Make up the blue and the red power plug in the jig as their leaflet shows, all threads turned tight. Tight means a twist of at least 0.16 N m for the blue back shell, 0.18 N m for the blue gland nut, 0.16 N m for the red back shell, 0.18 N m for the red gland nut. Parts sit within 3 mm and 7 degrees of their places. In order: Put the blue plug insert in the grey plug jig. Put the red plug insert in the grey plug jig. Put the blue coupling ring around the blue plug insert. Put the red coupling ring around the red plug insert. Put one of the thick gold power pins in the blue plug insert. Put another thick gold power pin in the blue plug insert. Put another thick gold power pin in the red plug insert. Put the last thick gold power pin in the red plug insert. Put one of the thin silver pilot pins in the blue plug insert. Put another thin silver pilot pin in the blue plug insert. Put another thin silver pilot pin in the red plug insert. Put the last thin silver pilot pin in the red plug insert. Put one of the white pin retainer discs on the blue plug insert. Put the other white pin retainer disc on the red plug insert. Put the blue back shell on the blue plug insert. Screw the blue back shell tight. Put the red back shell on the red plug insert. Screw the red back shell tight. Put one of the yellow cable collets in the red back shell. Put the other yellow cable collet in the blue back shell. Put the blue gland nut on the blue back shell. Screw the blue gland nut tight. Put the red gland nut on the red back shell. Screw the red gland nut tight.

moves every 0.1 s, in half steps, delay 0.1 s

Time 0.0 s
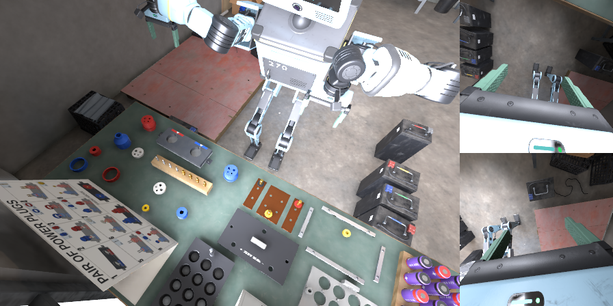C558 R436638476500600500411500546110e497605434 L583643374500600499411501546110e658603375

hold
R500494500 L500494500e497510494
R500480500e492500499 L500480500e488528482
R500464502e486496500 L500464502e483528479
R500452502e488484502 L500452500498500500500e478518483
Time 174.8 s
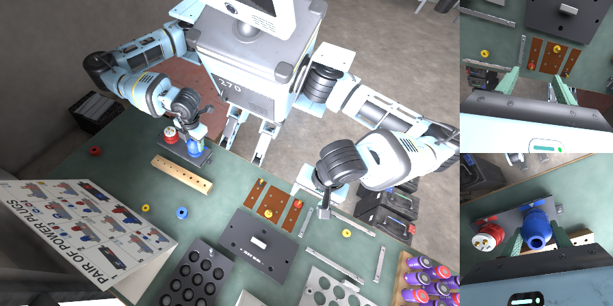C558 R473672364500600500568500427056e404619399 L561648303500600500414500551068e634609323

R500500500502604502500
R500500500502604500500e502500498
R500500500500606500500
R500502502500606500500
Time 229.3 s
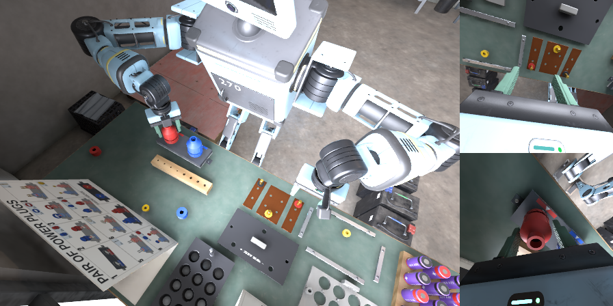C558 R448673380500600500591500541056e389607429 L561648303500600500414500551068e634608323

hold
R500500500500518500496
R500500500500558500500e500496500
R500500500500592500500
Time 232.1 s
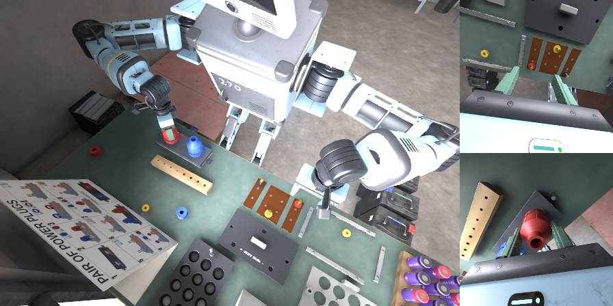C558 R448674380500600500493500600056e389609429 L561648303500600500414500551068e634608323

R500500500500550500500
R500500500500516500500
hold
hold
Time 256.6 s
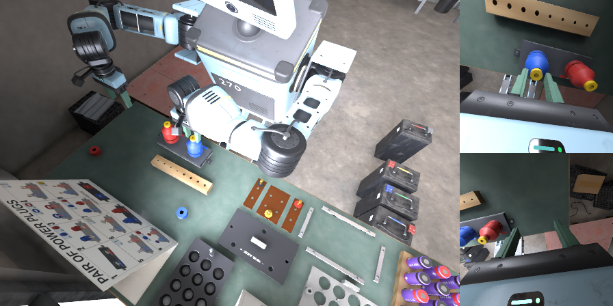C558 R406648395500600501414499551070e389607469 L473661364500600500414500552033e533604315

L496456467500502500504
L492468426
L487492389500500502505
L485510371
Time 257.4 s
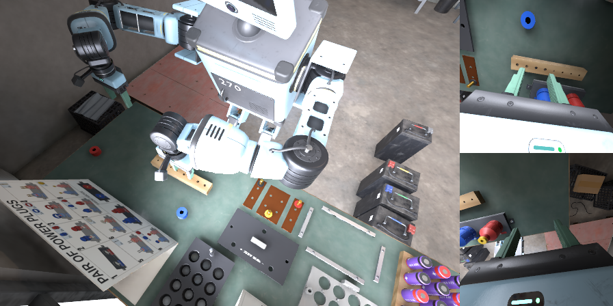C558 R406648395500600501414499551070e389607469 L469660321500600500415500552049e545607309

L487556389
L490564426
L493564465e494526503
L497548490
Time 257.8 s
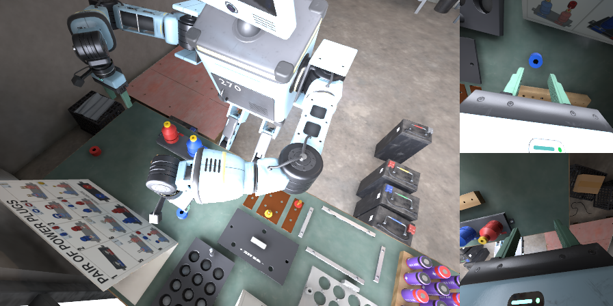C558 R406648395500600501414499551070e389607469 L467673304500600500415500552049e544614309

L498528498
L500514500
hold
L500500502
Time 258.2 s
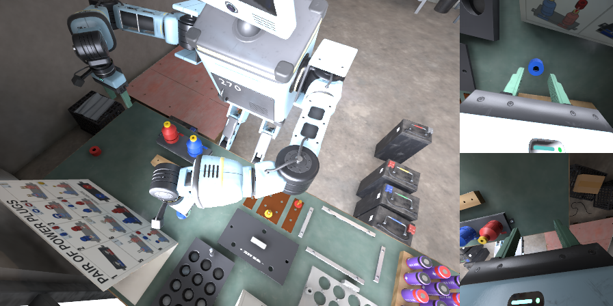C558 R406648395500600501414499551070e389607469 L467677303500600500415500552049e544616309

hold
hold
hold
L500522498
L500544498
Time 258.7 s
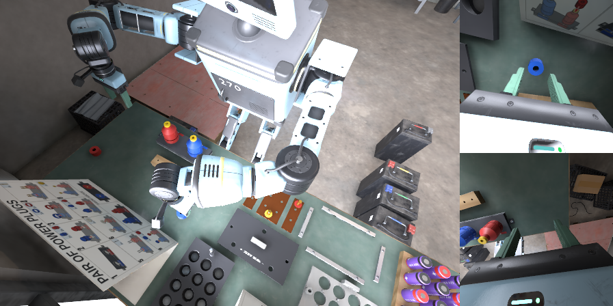C558 R406648395500600501414499551070e389607469 L467677304500600500415500552049e544616309

L500548500
L498536500
L500520500
L500506500
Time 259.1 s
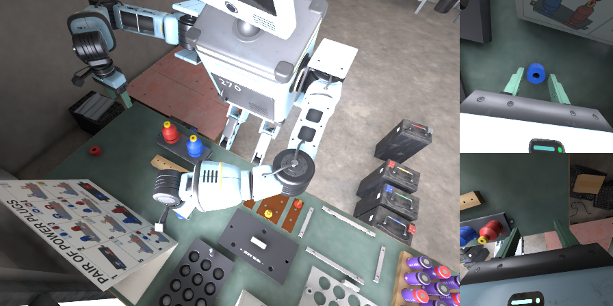C558 R406648395500600501414499551070e389607469 L467687303500600500415500552049e543621310

hold
hold
L500500500502500500460
L500500500502500500460
L500500500500500500460
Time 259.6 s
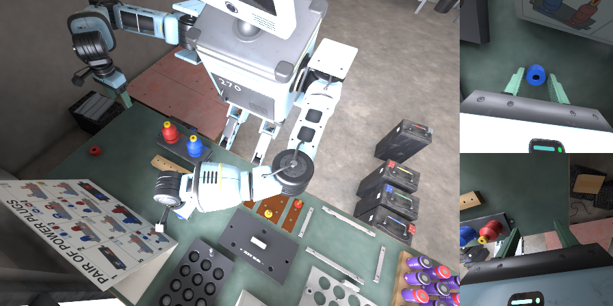C558 R406648395500600501414499551070e389607469 L467687303500600500415499552037e543621310

hold
hold
hold
L500472502500492500500
L501444508500478500500
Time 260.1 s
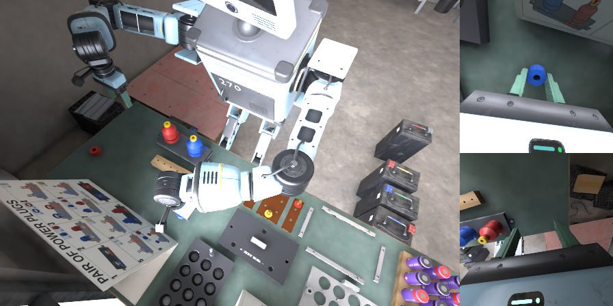C558 R406648395500600501414499551070e389607469 L467686304500600500414500552036e543620310

L503426525500450498500
L506424543500422498500
L507432553500410498500
L509446556502408498500
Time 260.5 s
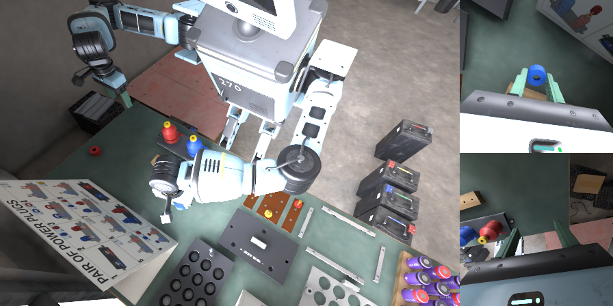C558 R406648395500600501414499551070e389607469 L468670310500600499401500510036e545611309

L506458557502406500500
L506464557502406498500e500472502
L506468559502406498500
L506470559500406498500
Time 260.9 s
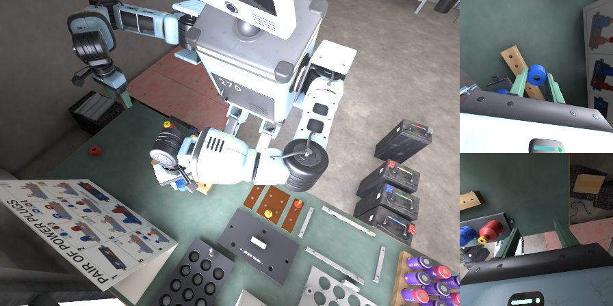C558 R407648395500600501414499551070e389607469 L469661322500600500417500444036e545606309

L508474560500406498500
L508474558500406498500
L508474558500406498500
L508474562500406500500
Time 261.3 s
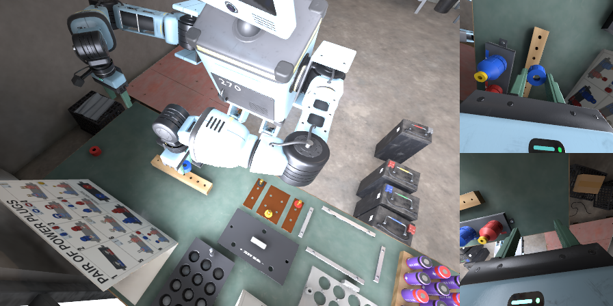C558 R406648395500600501414499551070e389607469 L471655335500600500473500404036e543601310

L507476564500406500500
L507476568502406498500e484462516
L508478574502406498500e481450522
L509482580500410498500e476454525
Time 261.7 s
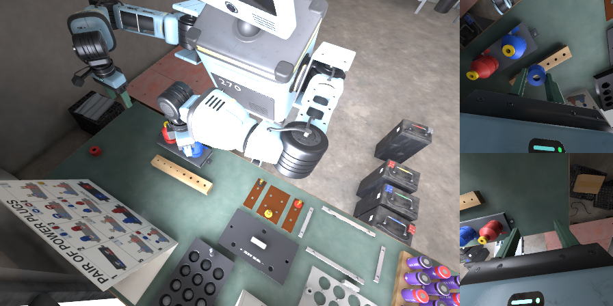C558 R407648395500600501414499551070e389607469 L472650350500600500542500409036e539593314

L510492578500418498500e474464527
L507518555500442498500
L504538529500468500500
L503534510502486500500
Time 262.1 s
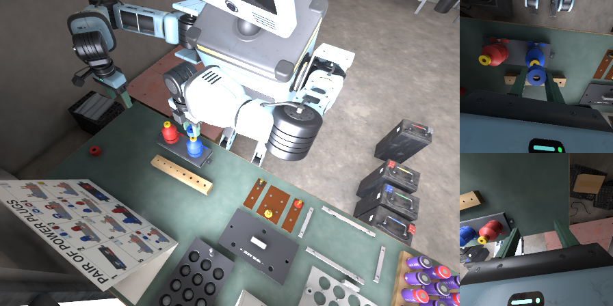C558 R406648395500600501414499551070e389607469 L474651364500600500581500441036e535589318

L502524502
L500510500500500500500
hold
L500500500
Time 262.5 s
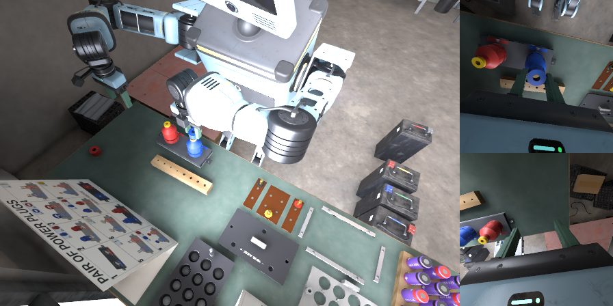C558 R407648395500600501414499551070e389607469 L474655365500600500583500444036e534591318

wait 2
L498500500
L496504497
L495506495
L495508493
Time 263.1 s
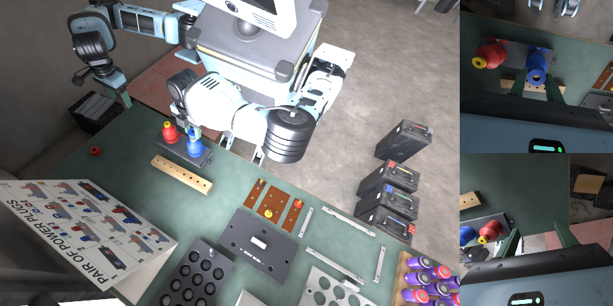C558 R406648395500600501414499551070e389607469 L474656364500600500583500444036e534591318

L497508495
L498508500
L500508500
L500508500
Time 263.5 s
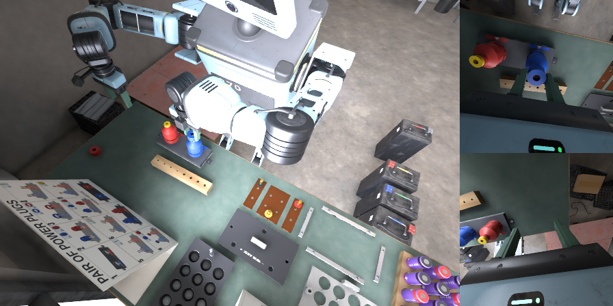C558 R406648395500600501414499551070e389607469 L473658364500600500583500444036e534592317

L500508500
L500508500
L500506500
L500506500
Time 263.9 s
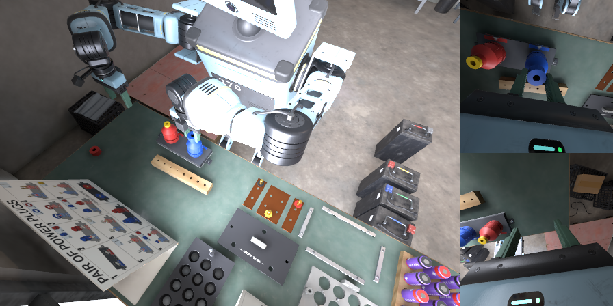C558 R406648395500600501414499551070e389607469 L473660363500600500583500444036e533593317

hold
L500504500
L500504500
L500504500
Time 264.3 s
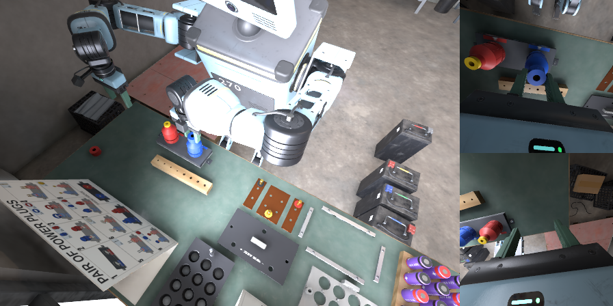C558 R406648395500600501414499551070e389607469 L473660363500600500583500444036e533594317

L500504500
L500504500
L500500500
hold
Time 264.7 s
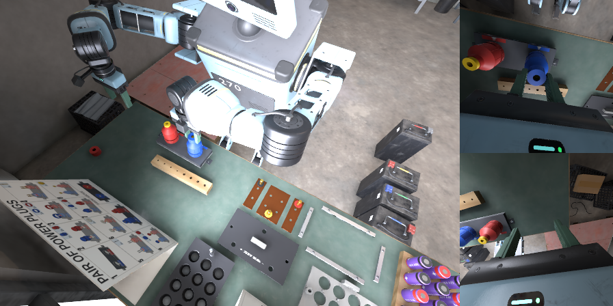C558 R406648395500600501414499551070e389607469 L473661363500600500583500444036e533594317

hold
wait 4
L500504502
L500506502
L500500500
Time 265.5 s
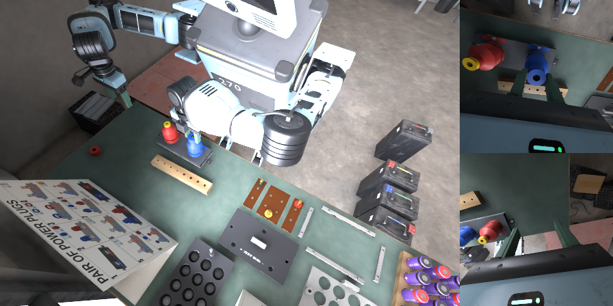C558 R407648395500600501414499551070e389607469 L473661363500600500583499444036e533594317

hold
hold
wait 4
L500502502
L500504502
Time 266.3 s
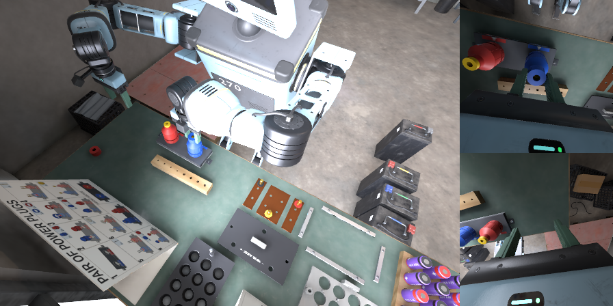C558 R406648395500600501414499551070e389607469 L473661363500600500583500444036e533594317

L500506502
hold
L500500500
hold
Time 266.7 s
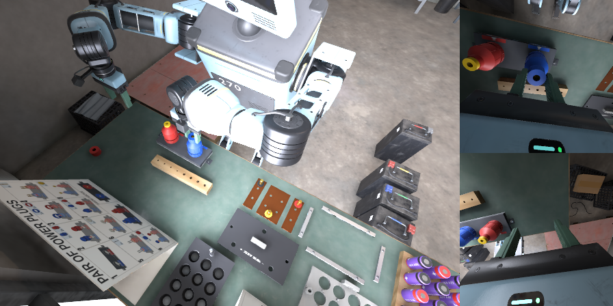C558 R406648395500600501414499551070e389607469 L473661363500600500583500444036e533594317

hold
hold
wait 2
L500500500502508500505
L498500502502542502500
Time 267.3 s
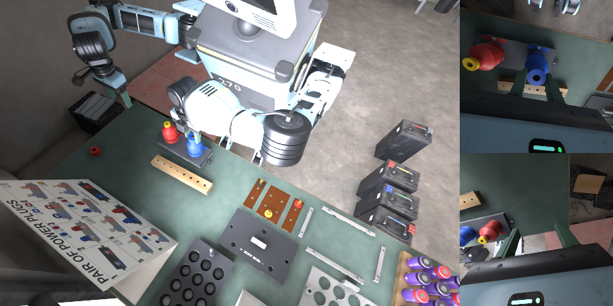C558 R406648395500600501414499551070e389607469 L473661363500600500583500444036e533594317

L498500502502580502500
L500500502502600502500
L500500500502602502500
L500500500502602502500e503510496
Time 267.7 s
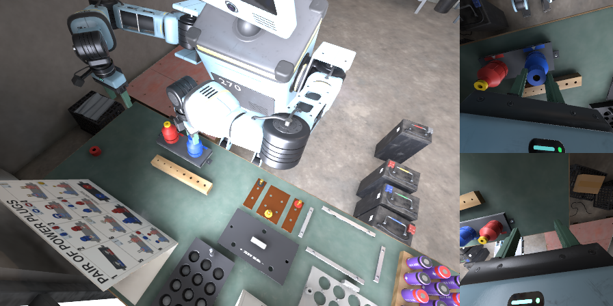C558 R406648395500600501414499551070e389607469 L473661363500600500537500407036e533597316

L500500500502602502500
L500500502501604504500
L500500502502604502500
L500502500502602502500
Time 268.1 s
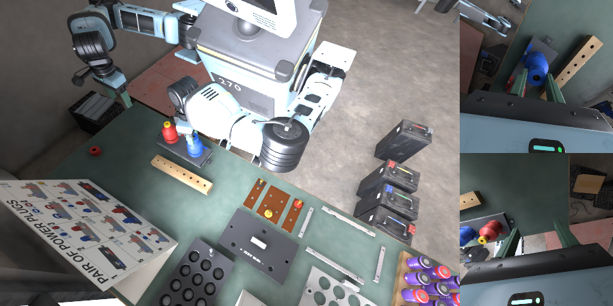C558 R406648395500600501414499551070e389607469 L473661363499600500461499408036e533600316

L500500500502602502500
L500500500500602502500e498508500
L500502500500602502500
L500502500500604500500
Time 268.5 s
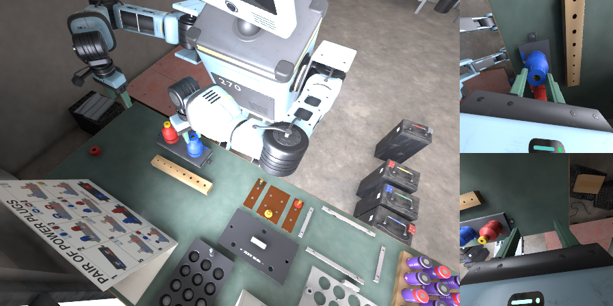C558 R407648395500600501414499551070e389607469 L473661363499600500408499460036e534603315

L500500500500604502500e498504502
L498500500500602502500
L498500500500602502500
L498502500500604502500
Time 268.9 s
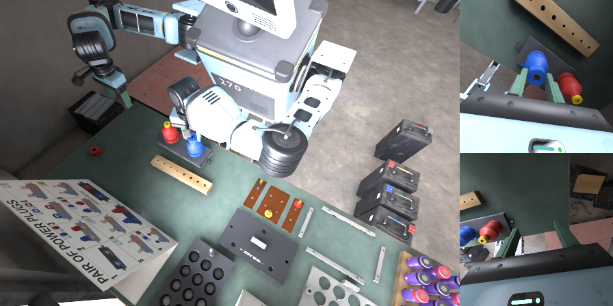C558 R407648395500600501414499551070e389607469 L473661363500600501406499535036e533604315

L500502500500604502500
L500502500499602504500
L500502500501602504500e502504498
L498500500502602502500
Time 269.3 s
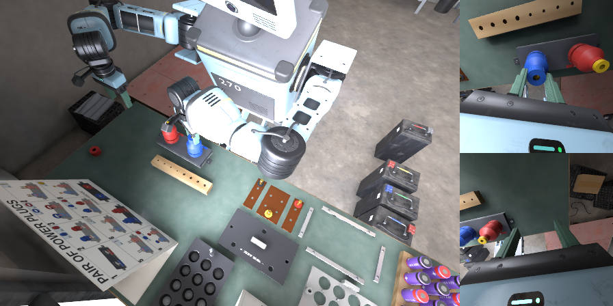C558 R407648395500600501414499551070e389607469 L473661363500600501458499591036e533606315

L498500502500602502500
L498502502500604502500
L500502502502596502500
L500500500502560502500
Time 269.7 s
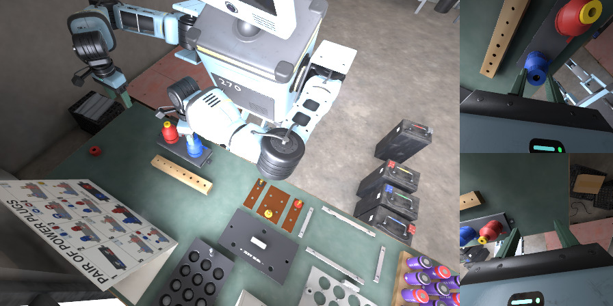C558 R407648395500600501414499551070e389607469 L473661363500600500533500595036e533608315

hold
hold
L500500502500500500500
L500500502500502500510
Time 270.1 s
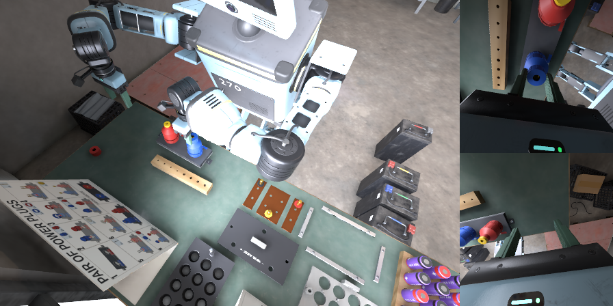C558 R407648395500600501414499551070e389607469 L473661363500600501548500587036e533608315

L500500502500500500508
L500500500
hold
L500500498500494500500
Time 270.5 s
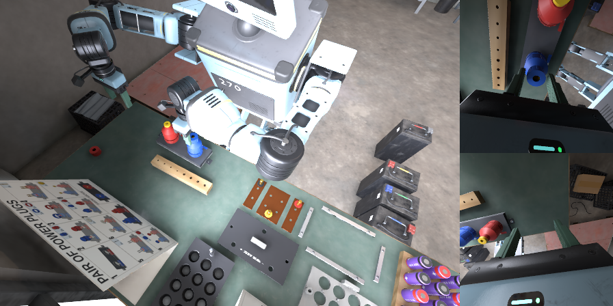C558 R406648395500600501414499551070e389607469 L473661364500600500549500587044e533608315

L500500500500456498500e502490500
L500500500500414498500
L500500500500394500500
L500502500500390500500
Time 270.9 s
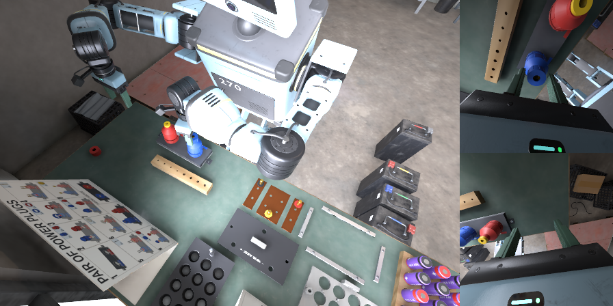C558 R406648395500600501414499551070e389607469 L473661364500600500508500600044e533606315

L498500500500390498500
L500500500500390498500
L500500500500390498500
L500500500500390500500e500486502
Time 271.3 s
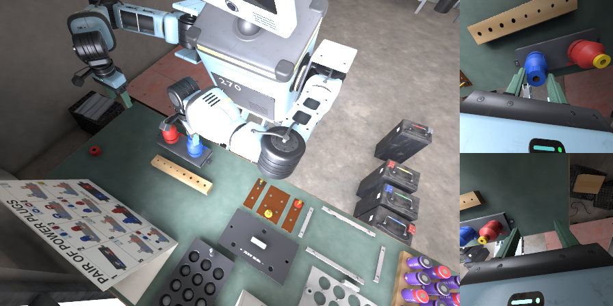C558 R406648395500600501414499551070e389607469 L473661364500600500432499573044e533605315

L500500500500390500500
L500500500500392498500
L500500500500392498500
L500500500500390498500
